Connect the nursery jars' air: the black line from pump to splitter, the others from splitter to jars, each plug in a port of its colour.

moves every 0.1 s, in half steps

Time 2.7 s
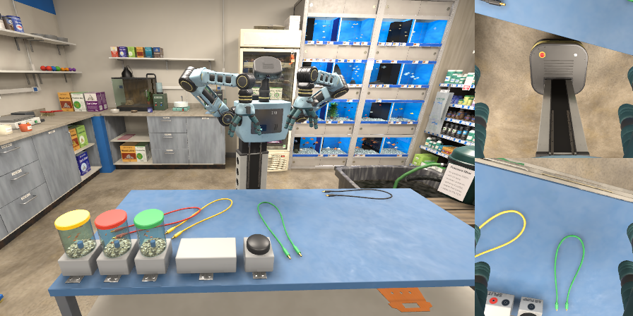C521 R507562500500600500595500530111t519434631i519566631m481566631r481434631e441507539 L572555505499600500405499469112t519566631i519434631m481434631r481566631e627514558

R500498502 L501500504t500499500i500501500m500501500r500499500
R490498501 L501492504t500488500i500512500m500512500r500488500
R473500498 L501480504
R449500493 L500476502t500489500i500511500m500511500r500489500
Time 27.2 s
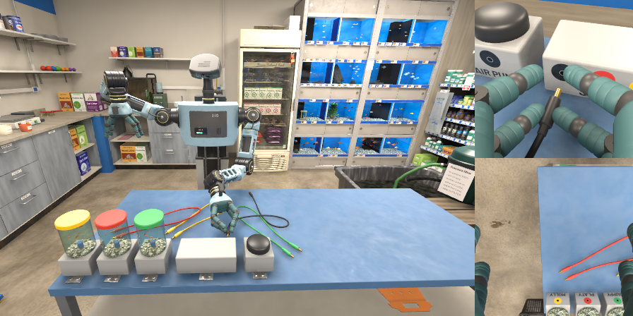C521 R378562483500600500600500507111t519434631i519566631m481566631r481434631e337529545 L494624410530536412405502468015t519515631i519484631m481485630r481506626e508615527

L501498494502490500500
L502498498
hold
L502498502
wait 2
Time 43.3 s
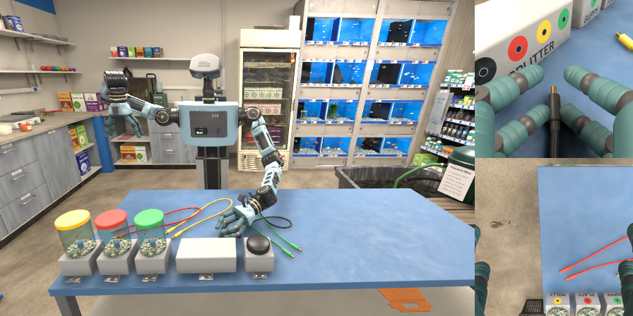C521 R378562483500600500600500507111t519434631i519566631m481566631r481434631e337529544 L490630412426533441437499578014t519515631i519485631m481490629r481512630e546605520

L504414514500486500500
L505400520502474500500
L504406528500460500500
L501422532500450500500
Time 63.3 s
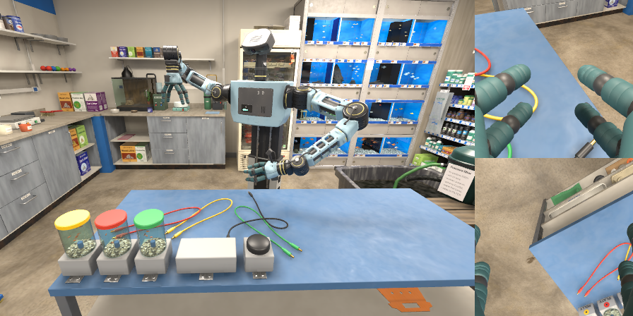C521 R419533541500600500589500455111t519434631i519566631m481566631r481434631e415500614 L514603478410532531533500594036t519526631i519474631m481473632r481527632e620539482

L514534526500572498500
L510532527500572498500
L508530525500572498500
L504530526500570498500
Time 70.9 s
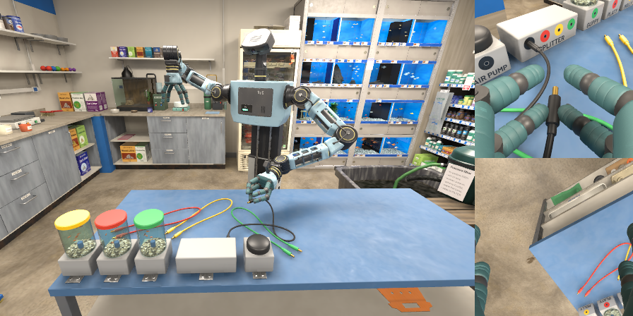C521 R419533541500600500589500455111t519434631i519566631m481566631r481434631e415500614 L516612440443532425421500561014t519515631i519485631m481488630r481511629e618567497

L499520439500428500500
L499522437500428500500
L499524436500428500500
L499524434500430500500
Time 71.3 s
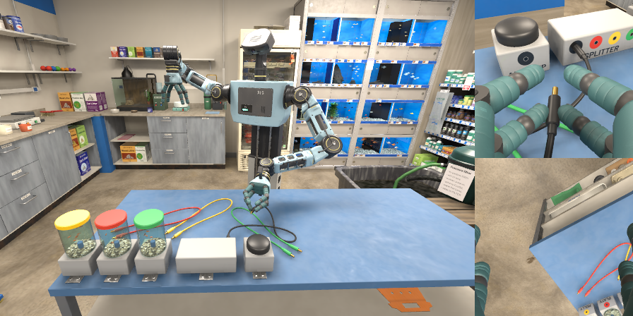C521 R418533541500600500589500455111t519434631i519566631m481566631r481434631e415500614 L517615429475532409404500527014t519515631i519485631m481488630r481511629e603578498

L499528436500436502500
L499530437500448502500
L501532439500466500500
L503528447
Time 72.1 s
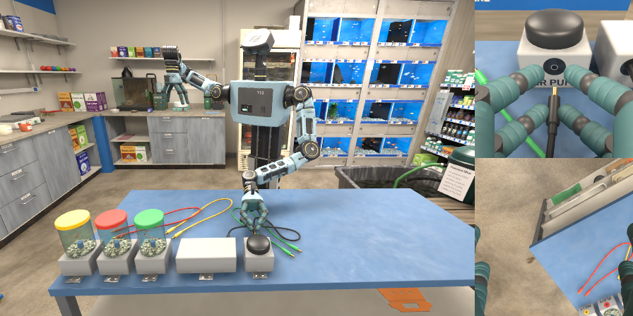C521 R418533541500600500589500455111t519434631i519566631m481566631r481434631e415500614 L518624414506532406400501494014t519515631i519485631m481488630r481511629e580583497

hold
L502500500
hold
hold
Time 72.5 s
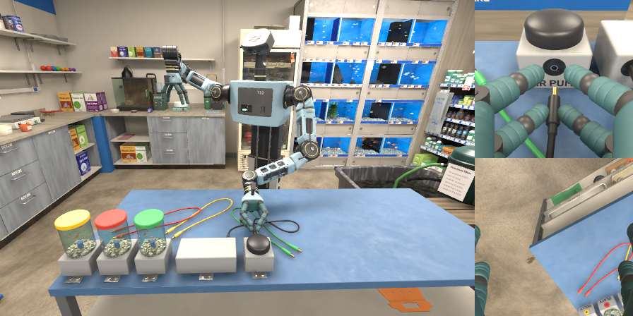C521 R418533541500600500589500455111t519434631i519566631m481566631r481434631e415500614 L518624413506532406400500494014t519515631i519485631m481488630r481511629e580583497

hold
hold
hold
Lm500511496r500488495
Lm500520489r500480488
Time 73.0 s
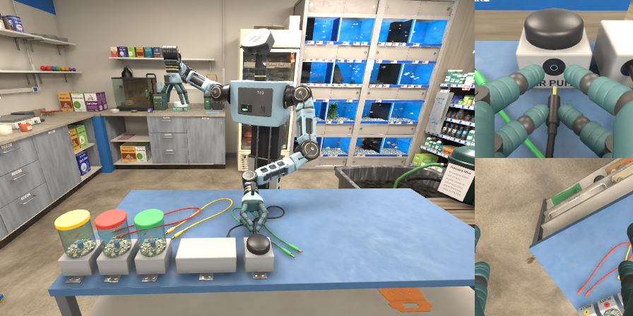C521 R418533541500600500589500455111t519434631i519566631m481566631r481434631e415500614 L517624413506532405400500494014t519515631i519485631m481488630r481511629e580583497

hold
hold
hold
Lm500519489
hold
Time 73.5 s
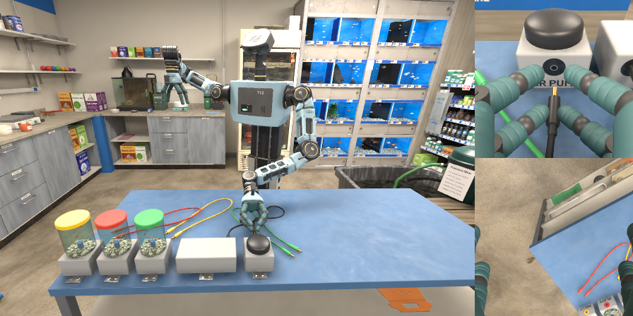C521 R418533541500600500589500455111t519434631i519566631m481566631r481434631e415500614 L517624413506532405400500494014t519515631i519485631m481489629r481511628e580583497

hold
hold
hold
L503498492500498500500
L504498483500494500500
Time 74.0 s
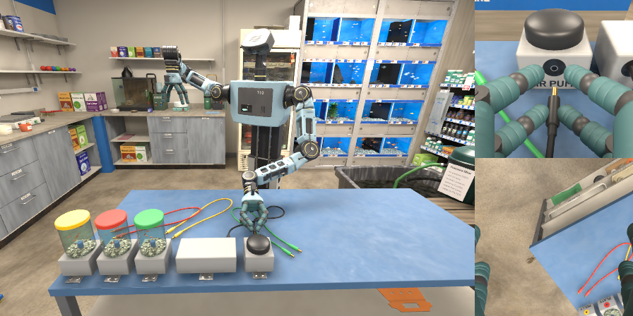C521 R418533541500600500589500455111t519434631i519566631m481566631r481434631e415500614 L518624413506532406400500493014t519515631i519485631m481489629r481510628e580583497

L502498473500492502500
L502500471500492502500
L502498471
L503498475
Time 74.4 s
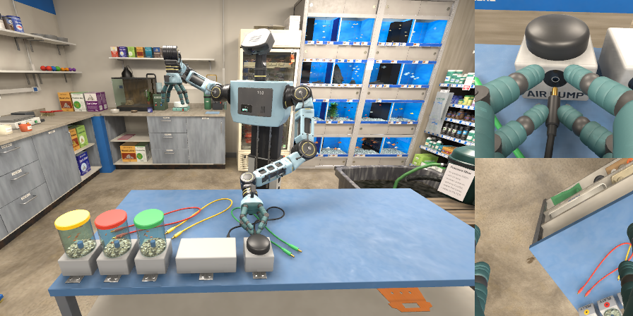C521 R418533541500600500589500455111t519434631i519566631m481566631r481434631e415500614 L518624408510532406401500489014t519515631i519485631m481488629r481510628e576582495

L503498479
L504498483
L504498487
L504498487502500500500
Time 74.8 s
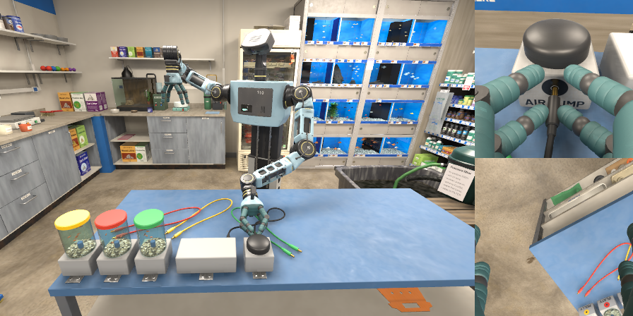C521 R418533541500600500589500455111t519434631i519566631m481566631r481434631e415500614 L518624406510532406401500489014t519515631i519485631m481488629r481510628e575581494

L502498488506500499500
L502496488508500501500
L504496485
L505498481
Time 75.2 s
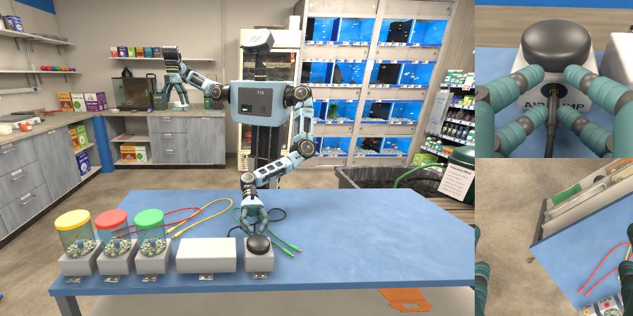C521 R418533542500600500589500455111t519434631i519566631m481566631r481434631e415500614 L518624404510536407401500489014t519515631i519485631m481488629r481510628e574581494

L505500479
L505500479500500500500
hold
hold
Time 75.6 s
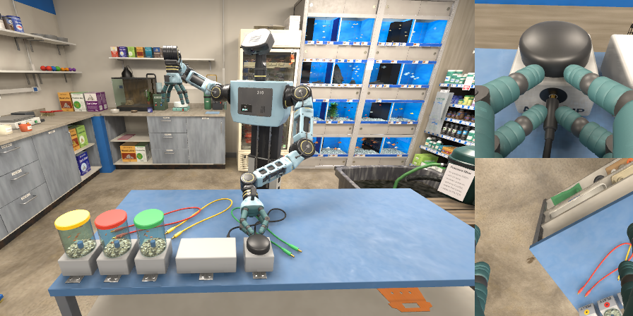C521 R418533542500600500589500455111t519434631i519566631m481566631r481434631e415500614 L518624403510537407401500489014t519515631i519485631m481487629r481508626e573580493

hold
hold
L504500497m500516493r500487493
L503498504500500500500m500506498r500495498
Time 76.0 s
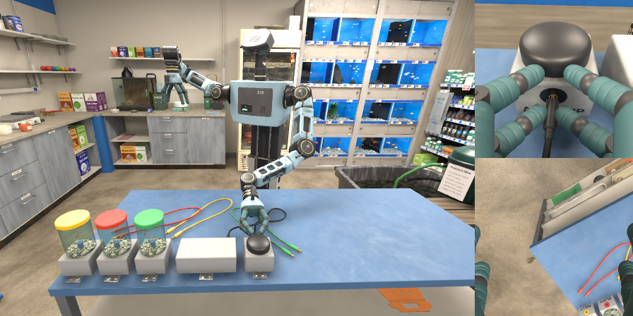C521 R418533542500600500589500455111t519434631i519566631m481566631r481434631e415500614 L518624403510537408401500489014t519515631i519485631m481487629r481509626e573580493

L503498506t500501500i500499500m500499500r500501500
Lt500504500i500496500m500497500r500503500
L503500510498500500500
L502500514496502501500
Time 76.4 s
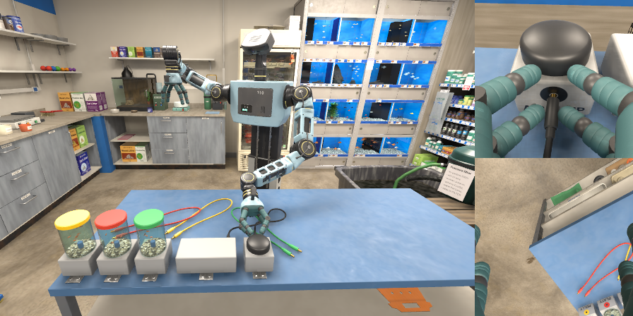C521 R418533541500600500589500455111t519434631i519566631m481566631r481434631e415500614 L518624403510537408401500489019t519518631i519482631m481485629r481511627e574581493

L503500520494504501500m500501500e516502502
L503500524494506501500
L503500522494506501500t500501500m500499501r500502502
L503500520496506501500
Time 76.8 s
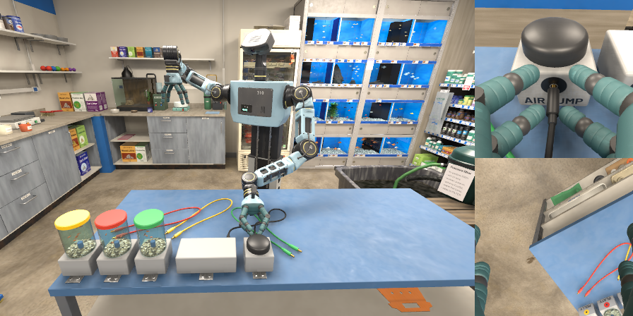C521 R418533541500600500589500455111t519434631i519566631m481566631r481434631e415500614 L518624407507534406400500492022t519520631i519481631m481485629r481513627e577581494

L504500514m500497501r500504503
Lm500497501r500504502
L503500504i500499500m500497501r500505502
hold
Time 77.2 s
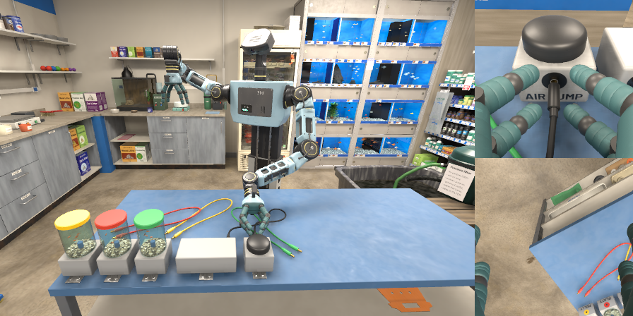C521 R418533541500600500589500455111t519434631i519566631m481566631r481434631e415500614 L518624408506533406400500494023t519520631i519481631m481482630r481517630e578582495

Lr500503501
Lr500502501
Lm500508501r500491501
Lm500525489r500475489
Lm500525488r500475488
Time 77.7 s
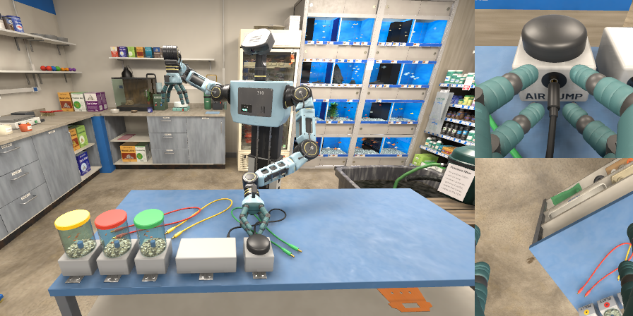C521 R418533541500600500589500455111t519434631i519566631m481566631r481434631e415500614 L518624408506533406400500494024t519520631i519480631m481488630r481511630e578582495

Lm500524486r500476486
Lm500524486r500476486
Lm500524485r500477485
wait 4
L502496498
L503496492
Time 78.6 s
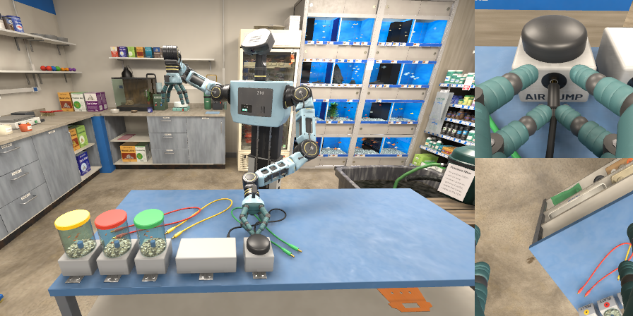C521 R418533541500600500589500455111t519434631i519566631m481566631r481434631e415500614 L518624408506533406400500494024t519520631i519480631m481491628r481509628e578582495

L503496481
L506498471
L507500461
L506502455
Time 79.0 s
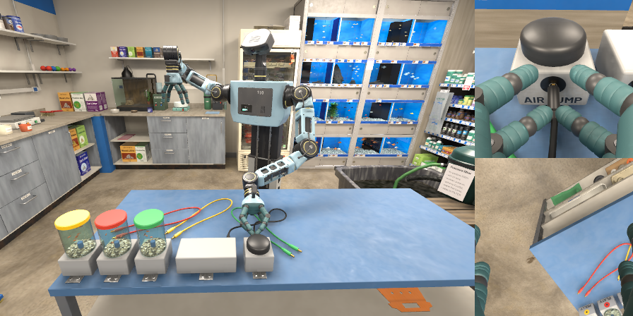C521 R418533542500600500589500455111t519434631i519566631m481566631r481434631e415500614 L518624406506534406400500494024t519520631i519480631m481492627r481509627e577581494

L507504452
L509504448
hold
L507502461
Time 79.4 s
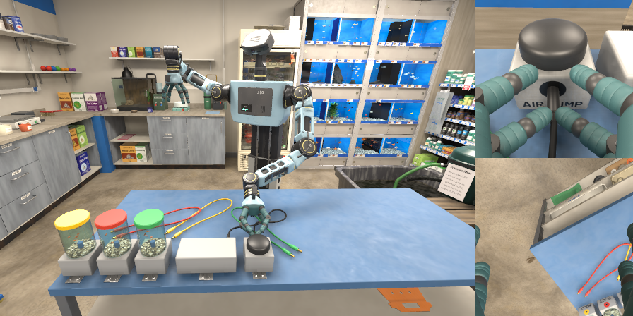C521 R419533543500600499589500455111t519434631i519566631m481566631r481434631e415500614 L518624405505535406400500494024t519520631i519480631m481491625r481509626e576580493

L506500473
L506500487
L504500497
L505498507
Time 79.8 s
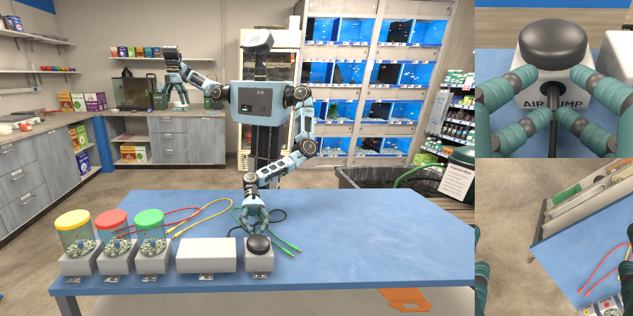C521 R419533542500600500589500455111t519434631i519566631m481566631r481434631e415499614 L518624405505535406400500494024t519520631i519480631m481491626r481509626e577581494

L503498510
L504498512
hold
Lr500476486
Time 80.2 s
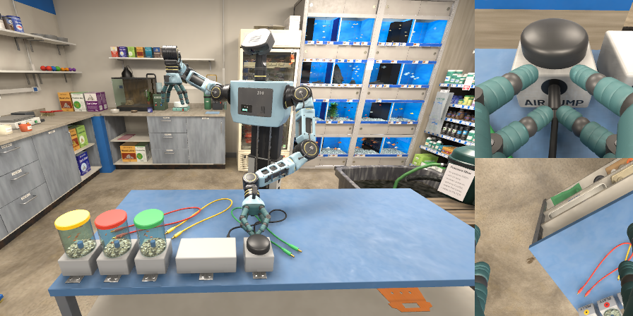C521 R418533541500600500589500455111t519434631i519566631m481566631r481434631e415500614 L518624406506534406400500494024t519520631i519480631m481492627r481510627e578582494

L501498508
hold
hold
L501498510t500506500i500494500m500479504r500519504
L502498512m500475504r500523504
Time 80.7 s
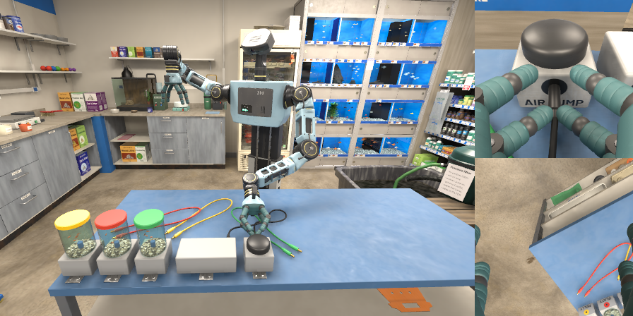C521 R418533541500600500589500455111t519434631i519566631m481566631r481434631e415501614 L518624406506533406400500494024t519520631i519480631m481492627r481510628e578582495

L501490518m500472503r500525503
L501480524m500488501r500511501e514498500
L501466536m500501500r500500499
L501452550r500495500
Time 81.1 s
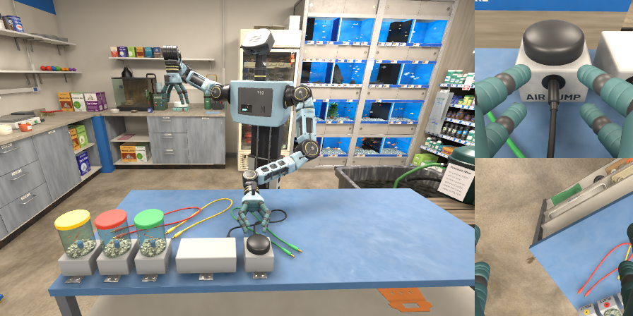C521 R418533541500600500589500455111t519434631i519566631m481566631r481434631e415500614 L518621410506533406400500494035t519526631i519474631m481469631r481531631e580582495

L500436573
L499422591
L499416603e533508518
L499420607e527508516
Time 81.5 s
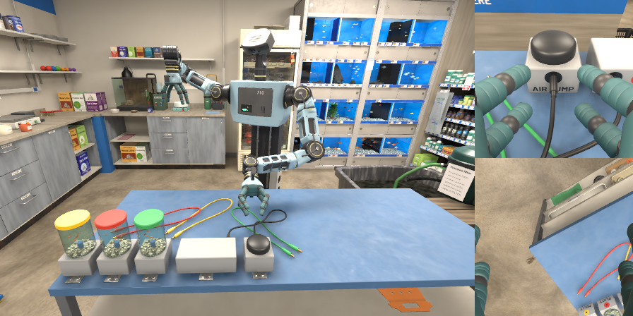C521 R418533541500600500589500455111t519434631i519566631m481566631r481434631e415500614 L517610422505534406400500494035t519526631i519474631m481473631r481527631e586583498

L498430601
L499444591
L500458573
L500472557
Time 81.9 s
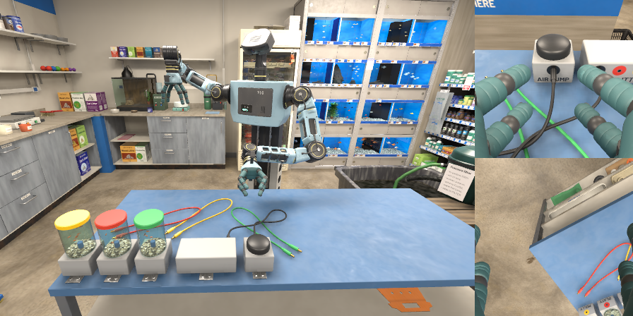C521 R418533541500600500589500455111t519434631i519566631m481566631r481434631e415500614 L516601437505534406400500494035t519526631i519474631m481473631r481526631e589585501

L501482536
hold
hold
hold
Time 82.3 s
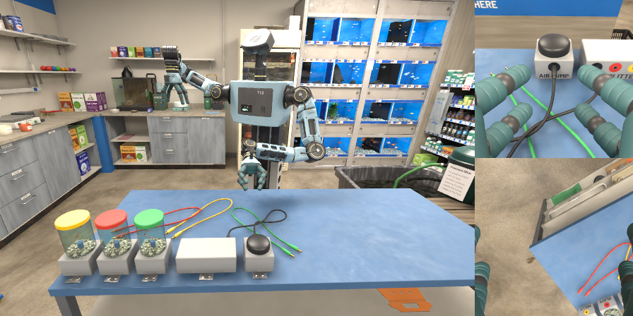C521 R418533541500600500589500455111t519434631i519566631m481566631r481434631e415500614 L516599441506533406400500494035t519526631i519474631m481473631r481526631e589585502

hold
B501498499
B505493497
B512485493
B518476489
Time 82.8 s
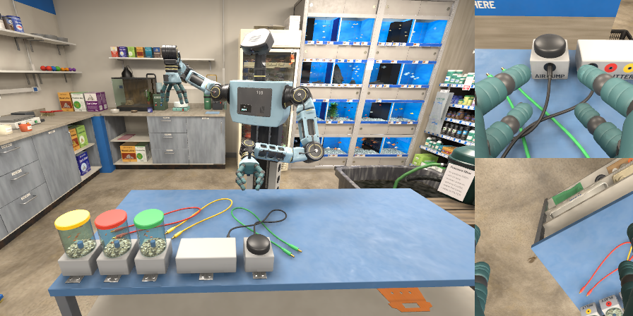C521 R416532542500600500589500454111t519434631i519566631m481566631r481434631e412500615 L512598441505533406400499495035t519526631i519474631m481473631r481526631e584585501

B523468485
B528462482
B533456479
B536451477
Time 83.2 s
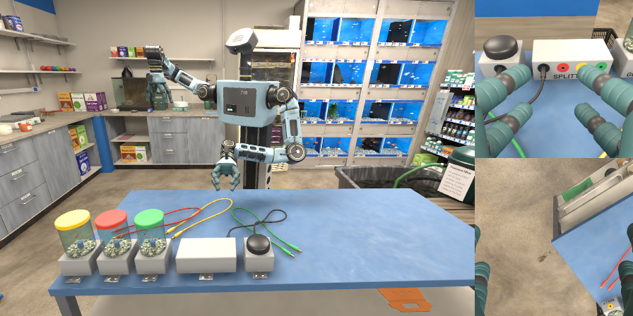C521 R394533544500600500586500450111t519434631i519566631m481566631r481434631e395500618 L485599439500533406400500500035t519526631i519474631m481473631r481526631e561586495

B538447476
B540445474
B541444473
B541443473
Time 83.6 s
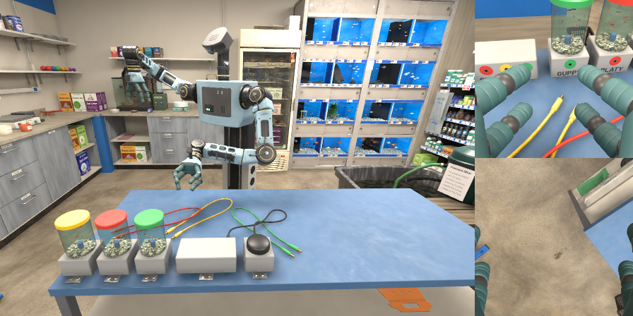C521 R368533550500600500583500444111t519434631i519566631m481566631r481434631e370500624 L452599439494533406400500506035t519526631i519474631m481473631r481526631e527586489

B540444474
B539447475
B536451477
B533455479
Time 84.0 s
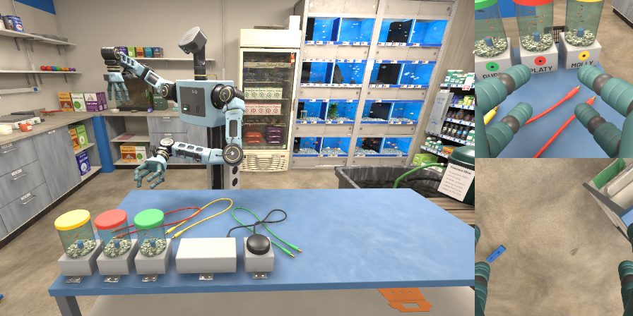C521 R334533560501600500578499437111t519434631i519566631m481566631r481434631e346500632 L408599442486533407401500515035t519526631i519474631m481473631r481526631e493586486

B529461482
B524468485
B518475488
B512483492
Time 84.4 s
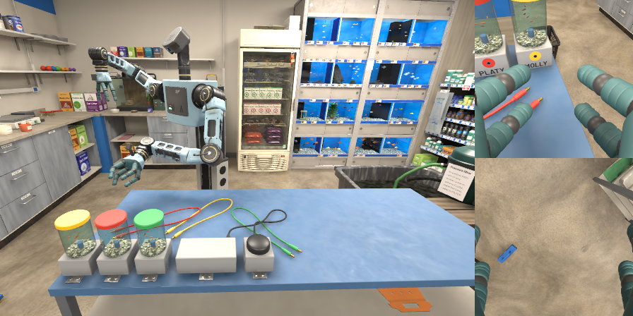C521 R315533566501600500575500434111t519434631i519566631m481566631r481434631e331500638 L385599445482533407402500519035t519526631i519474631m481473631r481526631e471585485

B507492496
hold
hold
hold
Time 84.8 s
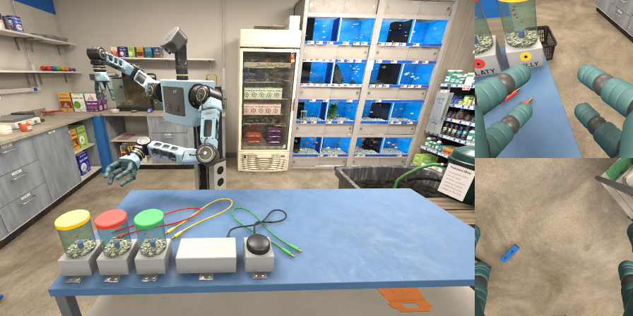C521 R313533567500600500575500433111t519434631i519566631m481566631r481434631e329500638 L382599445481533408402500520035t519526631i519474631m481473631r481526631e468585485

hold
hold
hold
hold
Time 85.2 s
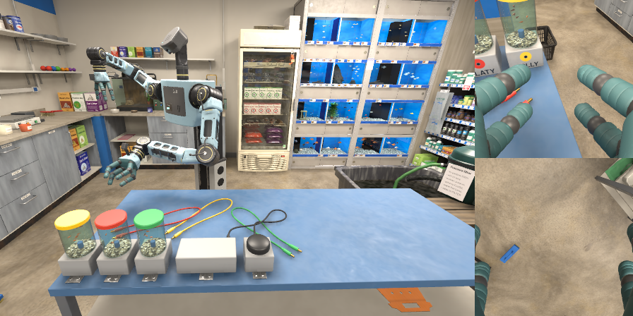C521 R313533567500600500574500433111t519434631i519566631m481566631r481434631e329500638 L381599445481533408402500520035t519526631i519474631m481473631r481526631e467586485

hold
hold
hold
hold
